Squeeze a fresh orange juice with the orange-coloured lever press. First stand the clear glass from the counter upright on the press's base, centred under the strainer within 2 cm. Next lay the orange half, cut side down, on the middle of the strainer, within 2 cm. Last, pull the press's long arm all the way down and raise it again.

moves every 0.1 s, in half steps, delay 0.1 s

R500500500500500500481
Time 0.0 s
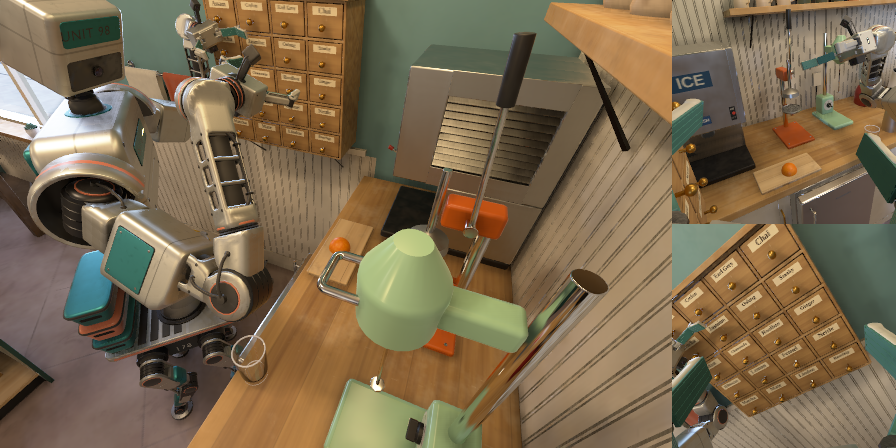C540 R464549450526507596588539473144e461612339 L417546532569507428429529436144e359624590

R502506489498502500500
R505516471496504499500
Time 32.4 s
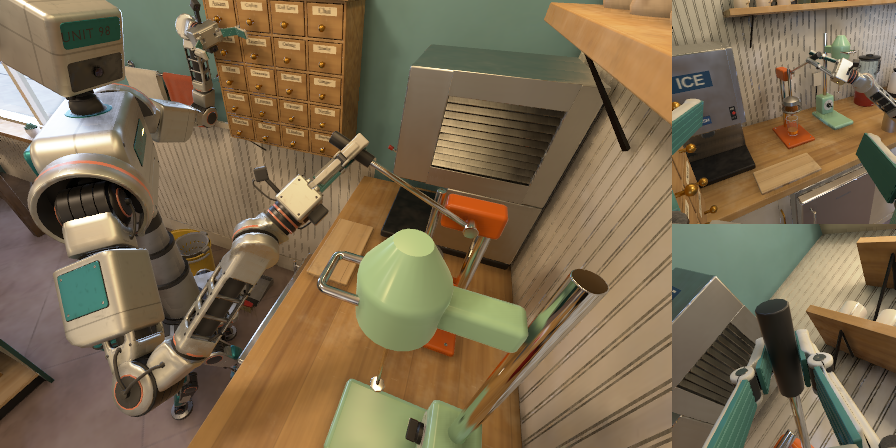C540 R514563385570451553504429430024e417651314 L417546532569507428429529436144e359624591

R538436487512500534500
R554420481515500540500
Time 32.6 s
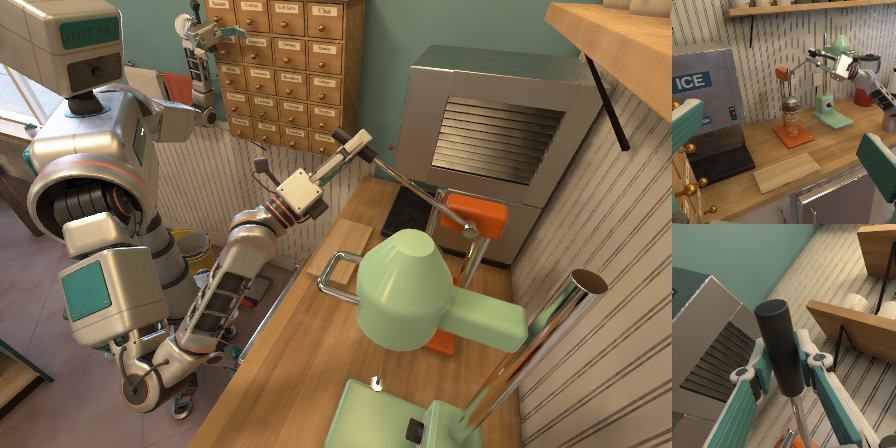C540 R516560384572455552508431429024e420650316 L416546532569507428429529436144e359624591

R561416477518500544500
R569418476518500544500
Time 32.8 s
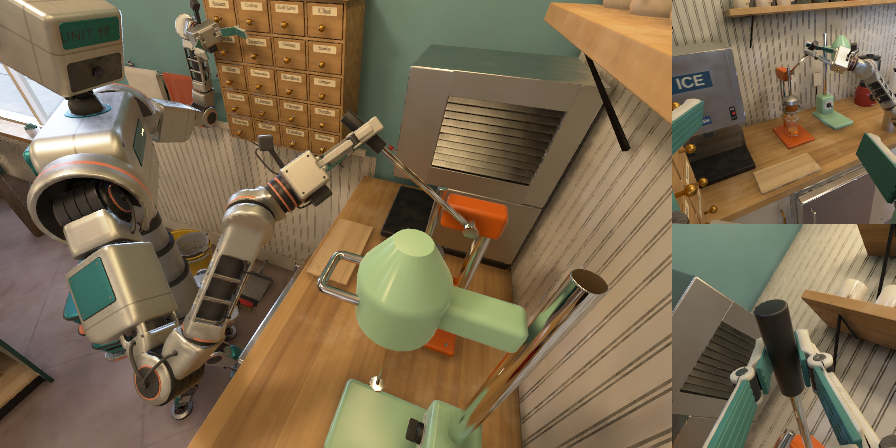C540 R521552382578463550518436425024e428645317 L416546532569507428429529436144e359624591

R575422473518500544500
R575432473517500542500e545366478
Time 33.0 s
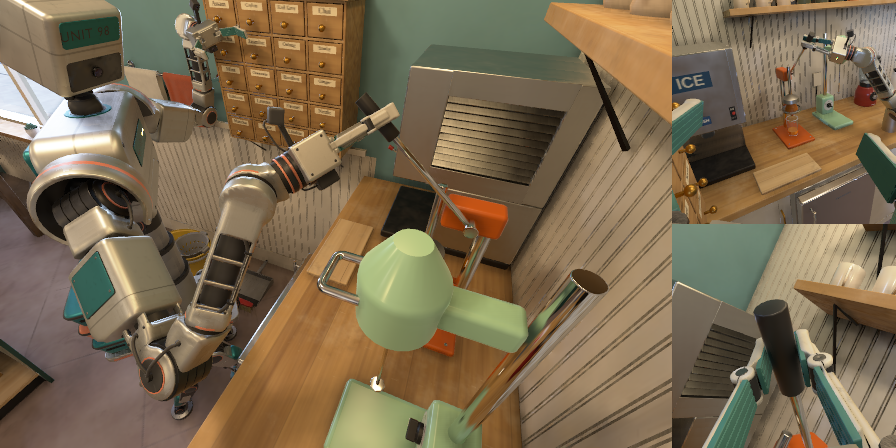C540 R526545380583471548526443422024e435635315 L416546532569507428429529436144e359624591

R573442473517502538500e531370481
R573450473517502538500
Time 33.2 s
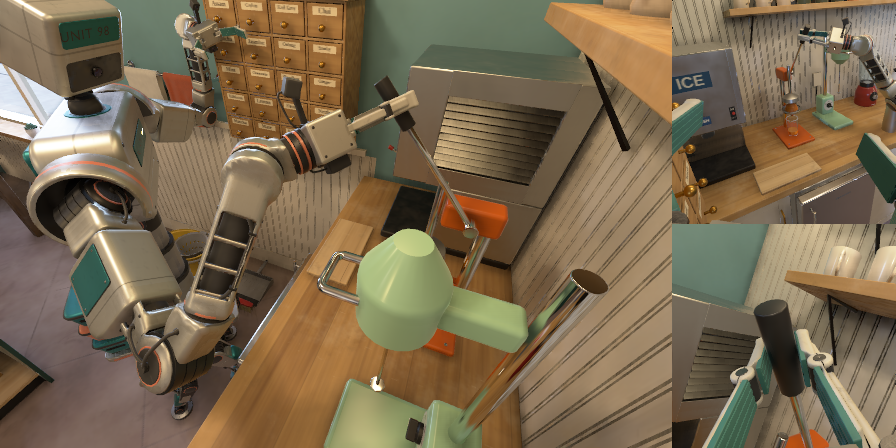C540 R532539377586479547533451419024e439623313 L416546532569507428429529436144e359624591

R576454471517502538500
R582456468517502540500
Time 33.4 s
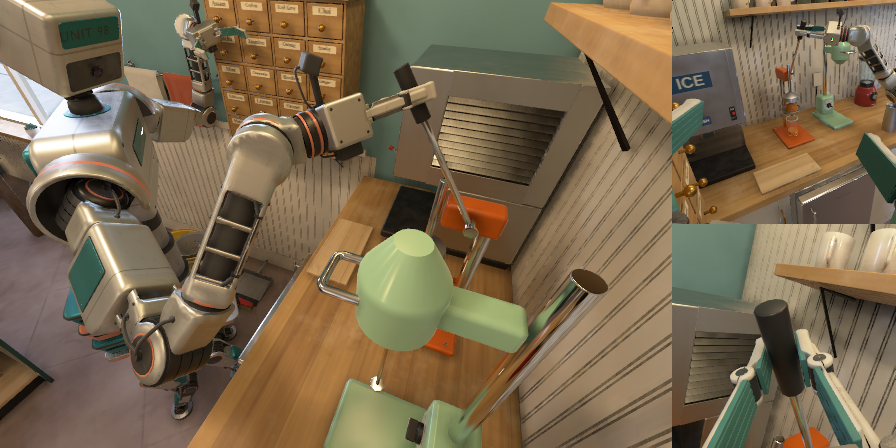C540 R538534375587486547537458418024e441613312 L416546532569507428429529436144e359624590

R591460464519502541500
R595466464519502541500
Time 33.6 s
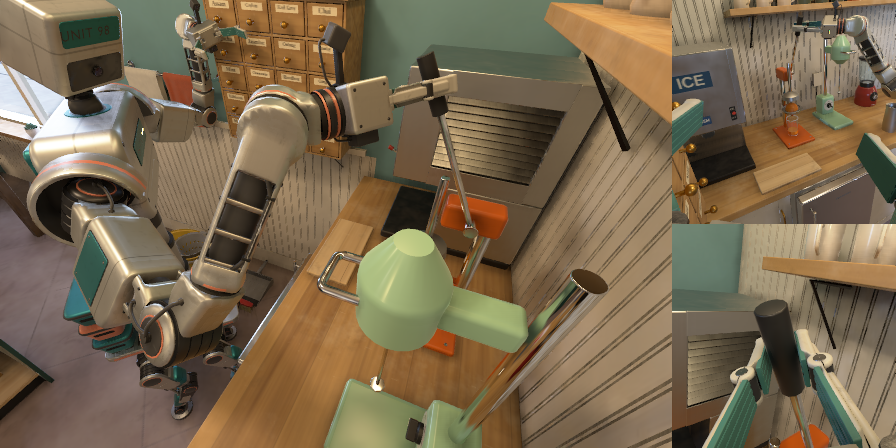C540 R545531372589495546542466416024e446606315 L416546532569507428429529436144e359624590

R597472463519504541500
R589480465519504537500
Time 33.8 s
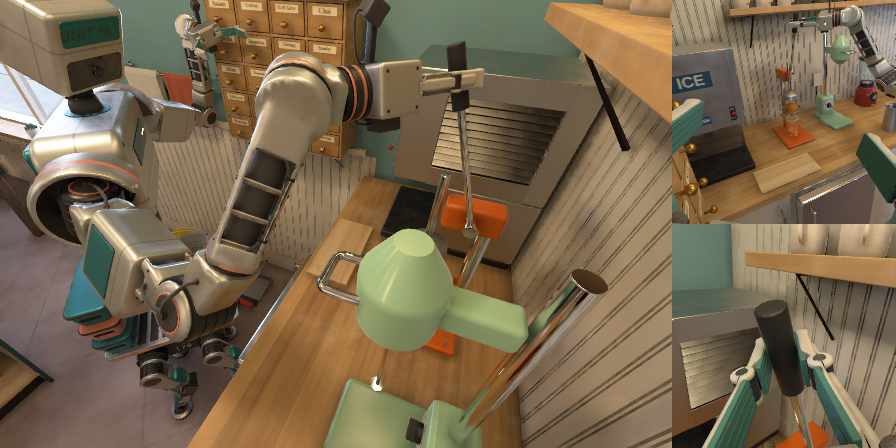C540 R552527369589504546546476414024e451598321 L416546532569507428429529436144e359624590

R574488471516504532500
R554494481510504523500
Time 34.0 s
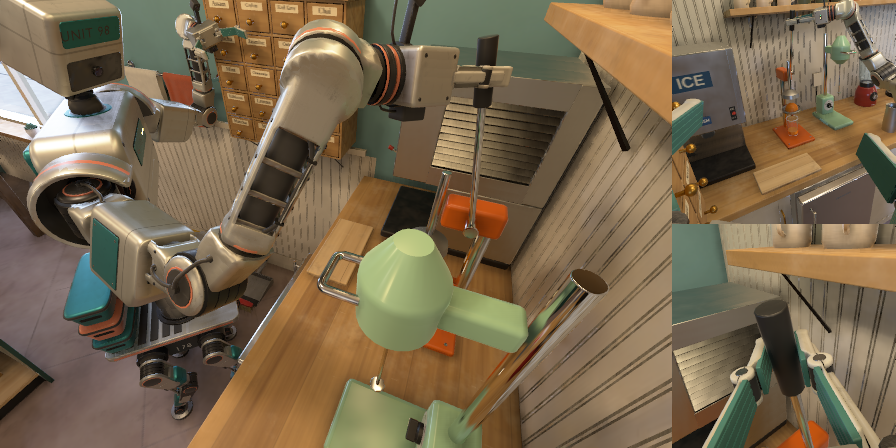C540 R560525366588511546548485413024e456590327 L416546532569507428429529436144e359624590

R531498491506502513500
hold
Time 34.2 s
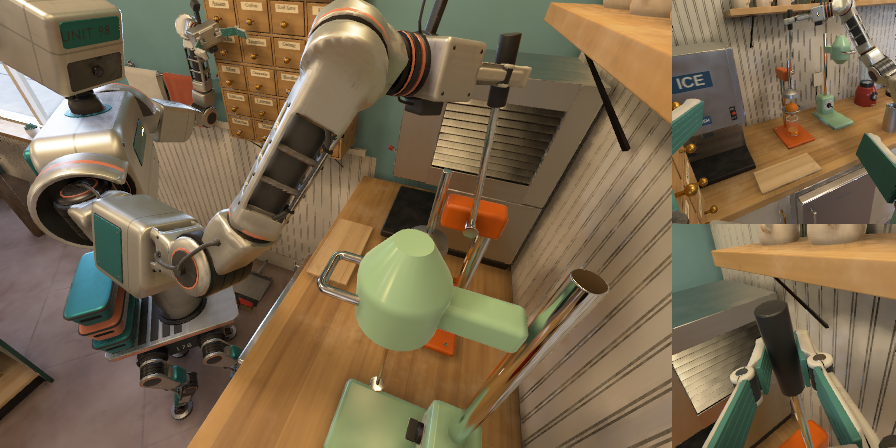C540 R563525365587515547548489413024e458584331 L416546532569507428429529436144e359624590

hold
R502502502
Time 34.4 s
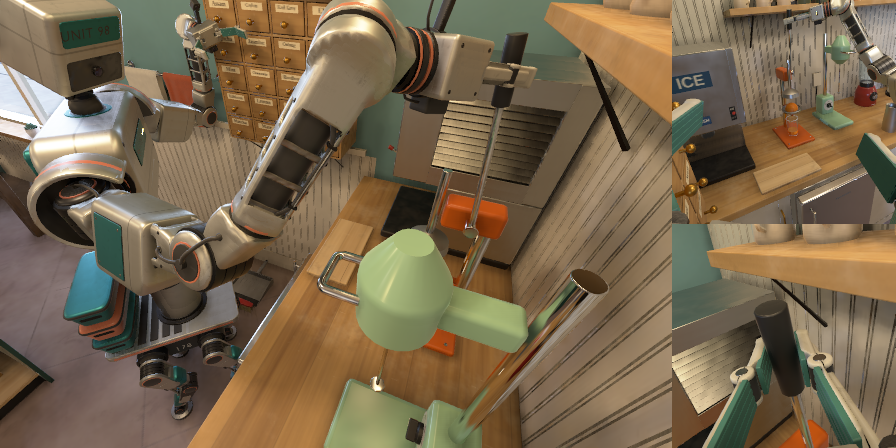C540 R565525364587516546548491413024e458582332 L416546532569507428429529436144e359624590

hold
R502502502500502500538
R500502502
